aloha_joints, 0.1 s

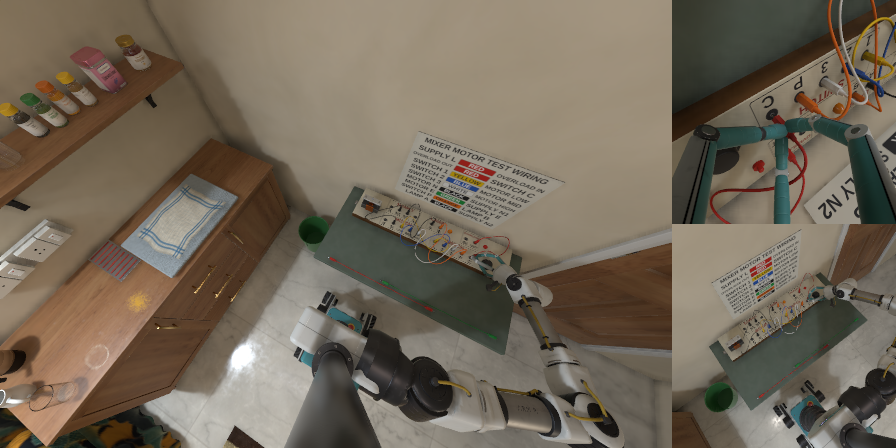R joints 67 77 -88 96 106 -29 -37, 629 -423 835, 54 42 -73, 54 49 68, 0, tips 0 -2 195, 8 2 197, -8 1 198. Torso joints 368. Base. Camera 52 17 1871, 37 20 -91, 46 -89 -1
[1.171, 1.336, -1.533, 1.674, 1.847, -0.514, -0.648, 0.00, 0.000, -0.002, 0.195, 0.008, 0.002, 0.197, -0.008, 0.001, 0.198, 0.368, 0.000, 0.000, 0.000]

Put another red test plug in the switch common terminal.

[1.164, 1.331, -1.535, 1.667, 1.852, -0.512, -0.655, 0.09, 0.000, 0.008, 0.190, -0.015, -0.008, 0.186, 0.016, -0.009, 0.187, 0.368, 0.000, 0.000, 0.000]
